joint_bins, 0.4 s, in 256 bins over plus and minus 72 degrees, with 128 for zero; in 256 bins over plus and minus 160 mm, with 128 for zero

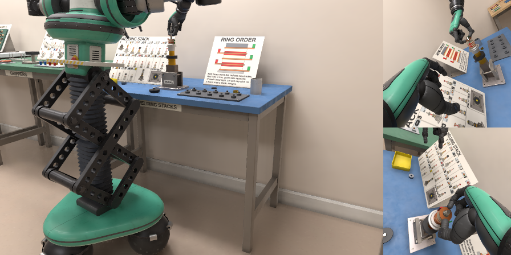R joints 106 50 -92 108 107 -54 -4, 472 -47 1019, -11 10 -99, 49 87 3, 15, tips 17 26 107, 18 66 108, 7 45 65, -10 41 58, -22 42 52. L joints -3 93 11 119 138 -40 -52, 455 216 1040, 21 -37 -91, -46 78 -42, 47, tips 15 -4 125, 15 -90 125, 7 -43 74, -10 -40 66, -22 -39 60. Torso joints 241. Base. Camera -790 -1147 1049, 76 58 -30, 61 -79 -1

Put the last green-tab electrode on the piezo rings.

126 128 127 129 126 130 128 0 128 128 128 128 128 128 128 128 128 128 128 128 128 128 128 128 128 128 128 128 128 128 127 128 128 128 128 128 128 128 128 128 128 128 128 128 128 128 128 128 128 128
